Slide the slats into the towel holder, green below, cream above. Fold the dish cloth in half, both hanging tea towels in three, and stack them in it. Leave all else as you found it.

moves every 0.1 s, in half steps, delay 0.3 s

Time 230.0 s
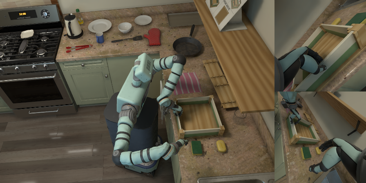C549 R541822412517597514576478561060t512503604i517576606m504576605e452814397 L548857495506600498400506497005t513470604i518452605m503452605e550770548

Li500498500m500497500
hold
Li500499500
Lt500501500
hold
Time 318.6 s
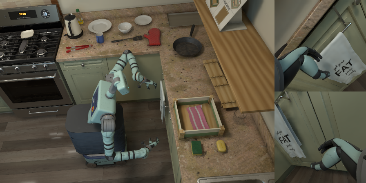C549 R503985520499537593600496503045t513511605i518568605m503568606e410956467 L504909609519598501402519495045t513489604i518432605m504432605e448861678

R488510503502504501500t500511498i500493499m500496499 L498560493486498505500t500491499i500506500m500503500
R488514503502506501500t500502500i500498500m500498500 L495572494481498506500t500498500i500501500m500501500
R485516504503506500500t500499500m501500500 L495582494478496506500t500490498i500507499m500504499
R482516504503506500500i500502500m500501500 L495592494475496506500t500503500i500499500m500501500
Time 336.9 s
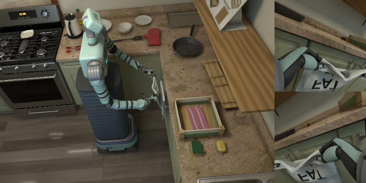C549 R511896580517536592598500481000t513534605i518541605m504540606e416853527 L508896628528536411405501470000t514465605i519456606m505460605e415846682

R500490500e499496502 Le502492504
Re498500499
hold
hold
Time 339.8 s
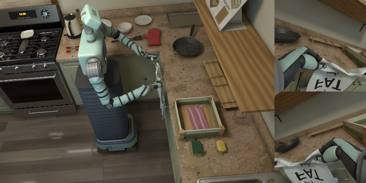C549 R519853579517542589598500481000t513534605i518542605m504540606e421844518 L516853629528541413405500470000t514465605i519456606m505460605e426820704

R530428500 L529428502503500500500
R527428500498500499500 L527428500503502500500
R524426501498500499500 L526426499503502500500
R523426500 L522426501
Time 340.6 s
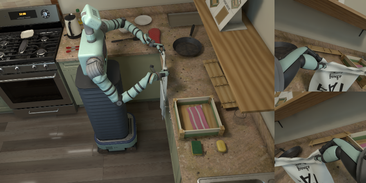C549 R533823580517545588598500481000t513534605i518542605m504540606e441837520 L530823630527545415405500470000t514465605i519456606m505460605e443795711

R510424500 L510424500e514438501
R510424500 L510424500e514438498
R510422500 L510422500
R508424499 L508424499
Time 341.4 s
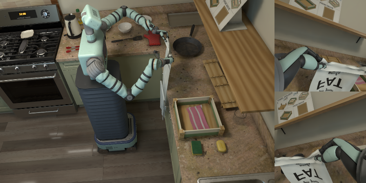C549 R539790580517546587598500481000t513534605i518542605m504540606e462822519 L536790631527545415405500470000t514465605i519456606m505460605e449767712

R500422500 L498422499
R498422499 L497424498
R497422498 L497424498
R497422498 L497422498
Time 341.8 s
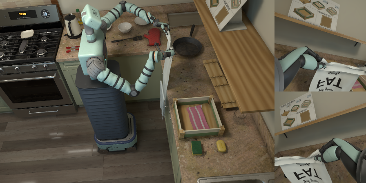C549 R541773580517546587598500481000t513534605i518542605m504540606e471811520 L538773631527546415405500470000t514465605i519456606m505460605e449756711

R497422498 L497422498e500462487
R497426498 L497424498
R497428498 L497426498
R496432499e516450512 L497434498
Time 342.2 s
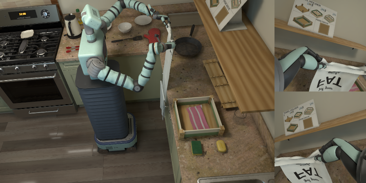C549 R541758580517546587598500481000t513534605i518542605m504540606e478799520 L538759631527545415405500470000t514465605i519457606m505460605e448747710

R496442499 L497444498
R497452500 L497452500
R498460499 L497460500
R497470498 L497468498
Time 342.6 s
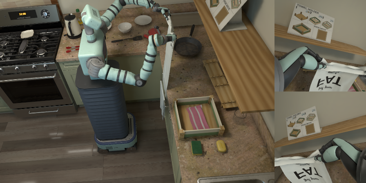C549 R541741580517546587598500481000t513534605i518542605m504540606e483786521 L538741631527546415405500470000t514465605i519457606m505460605e448741707

R497478498 L497478498
L497486498
hold
hold
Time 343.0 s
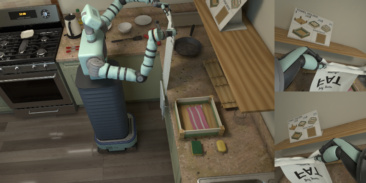C549 R541733580517546587598500481000t513534605i518542605m504540606e484778522 L538733631527546415405500470000t514465605i519457606m505460605e449738705

hold
hold
hold
R494496498 L495498496
hold
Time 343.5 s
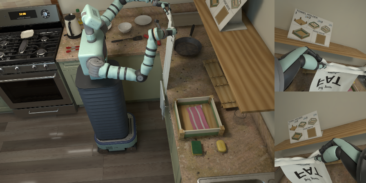C549 R541731580517546587598500481000t513534605i518542605m504540606e484777522 L538731631527546415405500470000t514465605i519457606m505460605e449737705

R495496496
hold
hold
hold
hold
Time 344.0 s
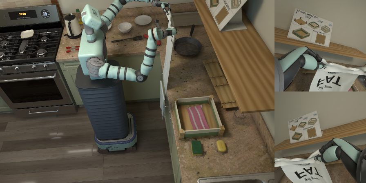C549 R541731580517546587598500481000t513534605i518542605m504540606e484777522 L538731631527545415405500470000t514465605i519457606m505460605e449737705

L496496499
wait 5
R494492498 L495492496
R492486497 L492484497
R489478494 L488478496
R486472495 L486472495
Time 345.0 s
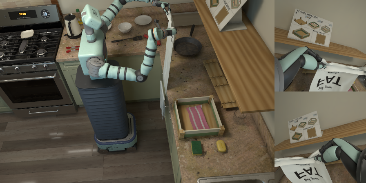C549 R541731580517546587598500481000t513534605i518542605m504540606e484777522 L538731631527545415405500470000t514465605i519457606m505460605e449737705

R483464492 L483464492
R482458491 L482458491
R479452492 L479450492
R476446492e500462503 L477446490
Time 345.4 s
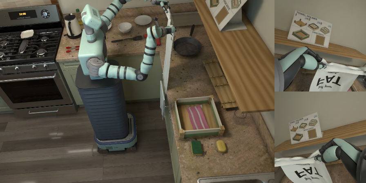C549 R539727579517546587598500481000t513534605i518542605m504540606e485774521 L536726630527546415405500470000t514465605i519457606m505460605e448736705

R476442489e501456506 L477444490
R474442491 L476440492
R474442491 L474442491
R476438489 L474440491
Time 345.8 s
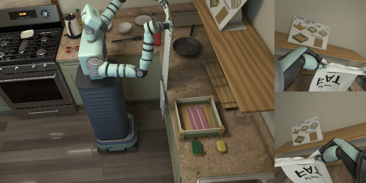C549 R535716578517546587598500481000t513534605i518542605m504540606e485766521 L532716628527546415405500470000t514465605i519457606m505460605e448731703

R476440489 L476440489
R474442491503502500500 L474440488
R474444491 L474442491
R476444492e490456510 L476446492
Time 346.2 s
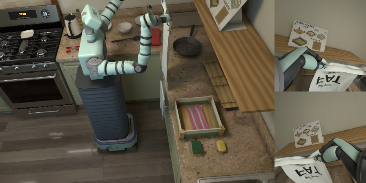C549 R530703576517546587598500481000t513534605i518542605m504540606e484754520 L527703627527546415405500470000t514465605i519457606m505460605e447726699

R479450492 L479450492
R480458493 L480456493
R484464495 L485464494
R486468495 L486470495
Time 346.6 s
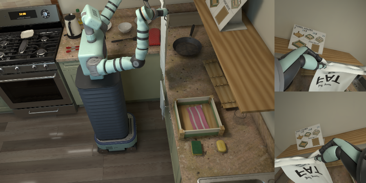C549 R525691574517545588598500481000t513534605i518542605m504540606e482744521 L522691625527546415405500470000t514465605i519457606m505460605e446720695

R488476496 L489476494
R491484498 L491482496
R494490498
hold
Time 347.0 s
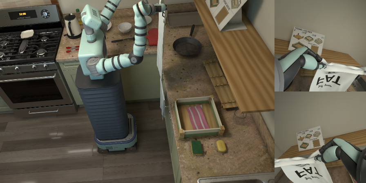C549 R523684573517545588598500481000t513534605i518542605m504540606e479736522 L520684624527546415405500470000t514465605i519457606m505460605e446717691

L497496500
hold
hold
B501498500
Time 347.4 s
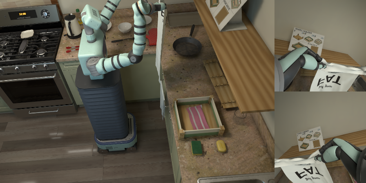C549 R522683573517545588598500481000t513534605i518542605m504540606e478735522 L519683624527546415405500470000t514465605i519457606m505460605e446716690

B504492500
B508483500
B512475500
B515469500
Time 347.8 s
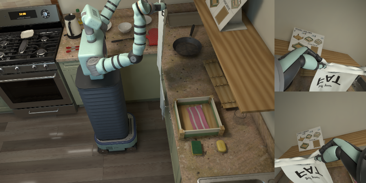C549 R522683573517545588598500480000t513534605i518542605m504540606e479735522 L519683624527545415405500470000t514465605i519457606m505460605e446716690

B518462501
B521455501
B524450500
B526447500
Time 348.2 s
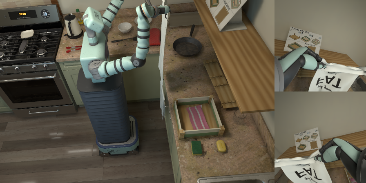C549 R529683561517545588598500480000t513534605i518542605m504540606e484735511 L526683612527545415405500470000t514465605i519457606m505460605e452715679

B527443501
B528440501
B529439500
B529438500
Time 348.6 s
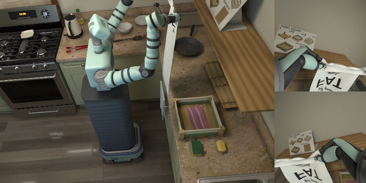C549 R541683539517545588598500481000t513534605i518542605m504540606e496735491 L538683590527545415405500469000t514465605i519457606m505460605e463716659

B529438500
B528441501
B527444501
B525447500
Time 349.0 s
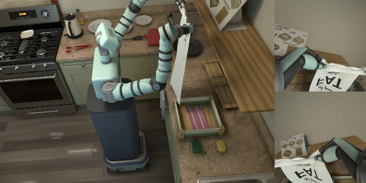C549 R556683512517545588598500481000t513534605i518542605m504540606e510735464 L552683563527546415405500469000t514465605i519457606m505460605e477716633

B523452500
B521457501
B518463501
B514470500
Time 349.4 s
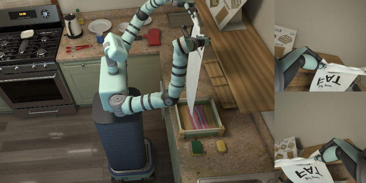C549 R569683487517545588598500481000t513534605i518542605m504540606e524735440 L566683538527546415405500469000t514465605i519457606m505460605e490716608

B510477500
B507485500
B504493500
hold
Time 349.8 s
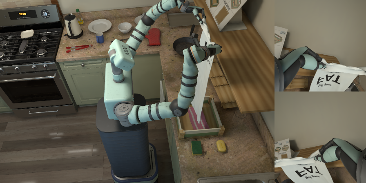C549 R578683472517545588598500481000t513534605i518542605m504540606e533735424 L574683523527546416405500469000t514465605i519457606m505460605e499716592

hold
hold
hold
R500498490500500500500
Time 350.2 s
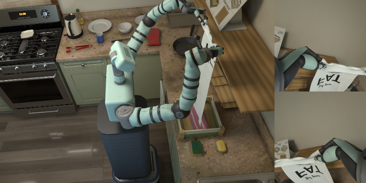C549 R578683470517545588598500481000t513534605i518542605m504540606e535735420 L575683521528546415405500469000t514465605i519457606m505460605e501716589

R500498490
hold
hold
hold
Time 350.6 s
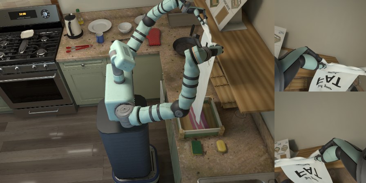C549 R578683471517545588598500481000t513534605i518542605m504540606e535735420 L575683522528545415405500469000t514465605i519457606m505460605e501716588

hold
hold
hold
hold
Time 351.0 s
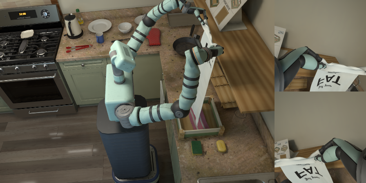C549 R578683471517545588598500481000t513534605i518542605m504540606e535735420 L575683522528546415405500469000t514465605i519457606m505460605e501716588

hold
hold
hold
hold
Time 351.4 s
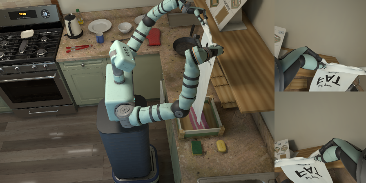C549 R578683471517545588598500481000t513534605i518542605m504540606e535735420 L575683522528546415405500469000t514465605i519457606m505460605e501716588

hold
hold
hold
hold
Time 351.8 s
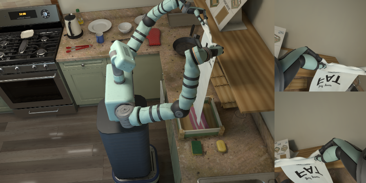C549 R578683471517545588598500481000t513534605i518542605m504540606e535735420 L575683522528546415405500469000t514465605i519457606m505460605e501716588

hold
hold
hold
hold
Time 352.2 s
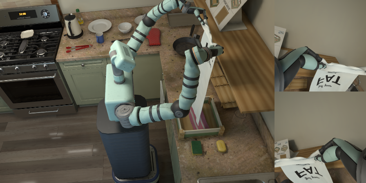C549 R578683471517545588598500481000t513534605i518542605m504540606e535735420 L575683522528546415405500469000t514465605i519457606m505460605e501716588

hold
hold
hold
hold
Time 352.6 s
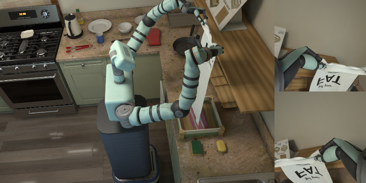C549 R578683471517545588598500481000t513534605i518542605m504540606e535735420 L575683522528546415405500469000t514465605i519457606m505460605e501716588

hold
hold
hold
hold
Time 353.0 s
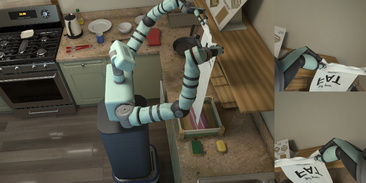C549 R578683471517545588598500481000t513534605i518542605m504540606e535735420 L575683522528546415405500469000t514465605i519457606m505460605e501716588

hold
hold
hold
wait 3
R500500500 L500500500
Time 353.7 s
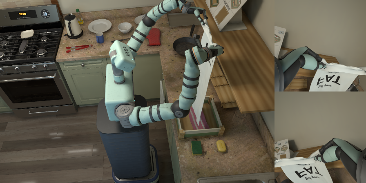C549 R578683471517545588598500481000t513534605i518542605m504540606e535735420 L575683522528546415405500469000t514465605i519457606m505460605e501716588

R504500501 L504500501
R507502500 L509502502
R510504503 L512506501
R515506504 L515508504
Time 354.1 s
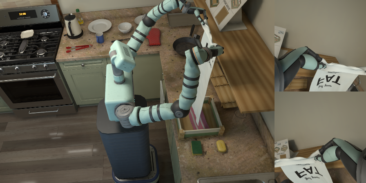C549 R579683471517545588598500481000t513534605i518542605m504540606e535735420 L575683522528546415405500469000t514465605i519457606m505460605e501716588

R518508503 L519508504
R522510504 L522508504
R525512506 L525510504
R528512506 L528512506
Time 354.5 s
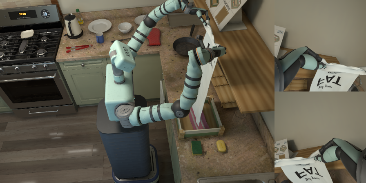C549 R582685472517545588598500481000t513534605i518542605m504540606e536736421 L579685523527546415405500469000t514465605i519457606m505460605e503717588

R530514507 L530514507
R528516506 L531516506
R529516504 L529516504
R528518503 L528518506
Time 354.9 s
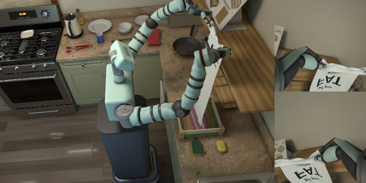C549 R589688473516545588598500481000t513534605i518542605m504540606e537738423 L586688524527546415405500469000t514465605i519457606m505460605e506719586

R525520504t503527487 L526520505
R523522502 L526522502498500499500
R524522501 L524522501
R523522500 L522522501
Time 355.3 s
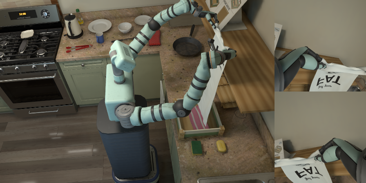C549 R596693475516545588598500481000t513534605i518542605m504540606e538740424 L593693526527546415405500469000t514465605i519457606m505460605e510721585

R520522500 L520522500
R517518500 L517518500
R513516500 L513516500
R510514500 L510512500
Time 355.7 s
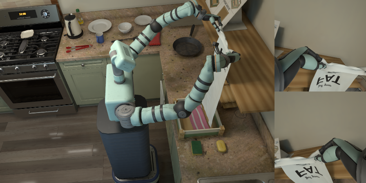C549 R602698475517545588598500481000t513534605i518542605m504540606e539744425 L599698526527545415405500469000t514465605i519457606m505460605e513725585

R507510500 L508510499
R506506499 L506508499
R504504498 L503504500
hold
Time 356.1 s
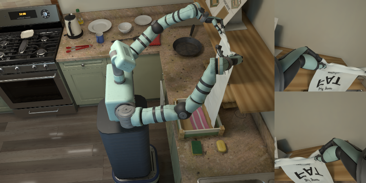C549 R606702476517545588598500481000t513534605i518542605m504540606e540746425 L603702527527545415405500469000t514465605i519457606m505460605e515727584

hold
hold
hold
hold
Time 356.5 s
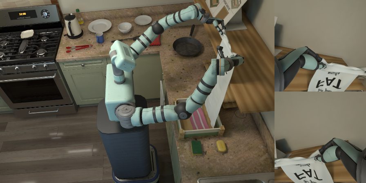C549 R608704476517545588598500481000t513534605i518542605m504540606e540747426 L604704527527545415405500469000t514465605i519457606m505460605e515728584

R494496498
L494496498
hold
hold
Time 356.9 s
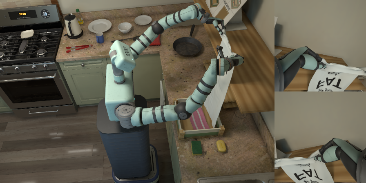C549 R607704476517545588598500481000t513534605i518542605m504540606e540747426 L604703527528545415405500469000t514465605i519457606m505460605e515728584

hold
hold
hold
hold
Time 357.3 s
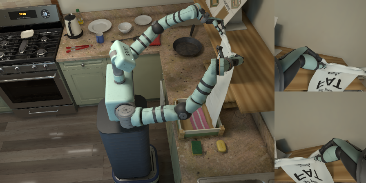C549 R607703476517545588598500481000t513534605i518542605m504540606e540747425 L604703526528545415405500469000t514465605i519457606m505460605e515728584

hold
hold
hold
hold
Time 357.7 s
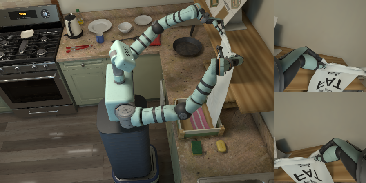C549 R607703476517545588598500481000t513534605i518542605m504540606e540747425 L604703526528545415405500469000t514465605i519457606m505460605e515728584

hold
hold
hold
hold
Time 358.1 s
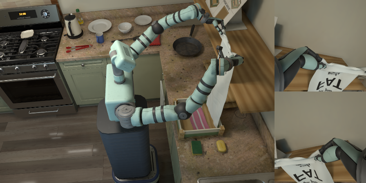C549 R607703476517545588598500481000t513534605i518542605m504540606e540747425 L604703526528545415405500469000t514465605i519457606m505460605e515728584

hold
hold
hold
hold
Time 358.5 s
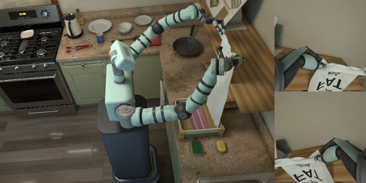C549 R607703476517545588598500481000t513534605i518542605m504540606e540747425 L604703526528545415405500469000t514465605i519457606m505460605e515728584

hold
hold
hold
hold
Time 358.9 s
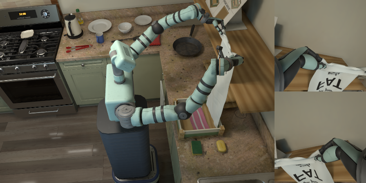C549 R607703476517545588598500481000t513534605i518542605m504540606e540747425 L604703526528545415405500469000t514465605i519457606m505460605e515728584

hold
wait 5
R496500499 L497502498
R494504498498500499500 L497506498
R494510498 L494508498
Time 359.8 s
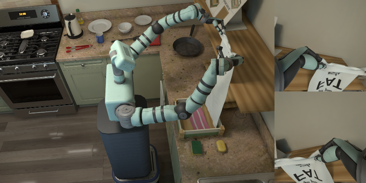C549 R607703476517545588598500481000t513534605i518542605m504540606e540747425 L604703526528545415405500469000t514465605i519457606m505460605e515728584

R492514497 L492512497502502501500
R488516496 L488516496
R484518495 L482518497
R477518498500498503500 L477518498500502500500
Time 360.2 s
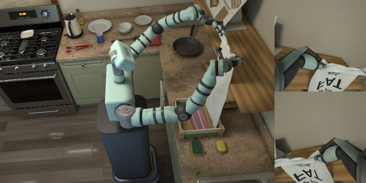C549 R607706475517546587598499481000t513534605i518542605m504540606e540749425 L604705526527545415405500469000t514465605i519457606m505460605e515729585

R470518497500496503500 L472516497499504502500
R465518496500496503500e503530492 L467520498499504504500e483504522
R465520496501496506500 L464522498499504504500
R467526498501494506500 L464524498499504504500
